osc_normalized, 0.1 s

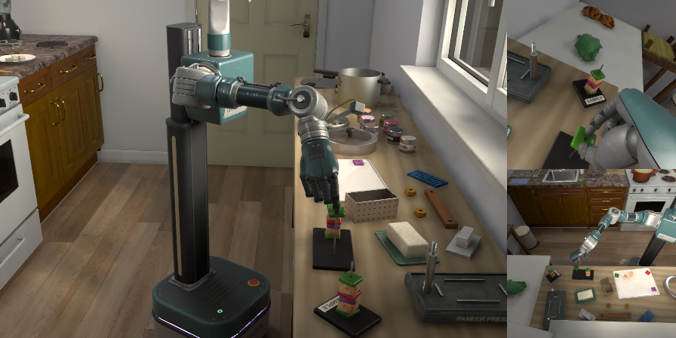R 716 -473 996, 25 13 -96, 47 -88 1, 4, tips 16 34 124, 16 60 125, 6 44 74, -10 40 66, -22 39 60. Base. Camera 1142 -1424 1500, -51 77 -38, 83 56 1

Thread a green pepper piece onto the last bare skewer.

[0.002, 0.000, -0.061, 0.000, 0.000, 0.000, 0.92, 0.000, 0.000, 0.000, 0.000, 0.000, 0.000, 0.000, 0.000, 0.000, 0.000, 0.000, 0.000, 0.000, 0.000, 0.000, 0.000, 0.000, 0.000]
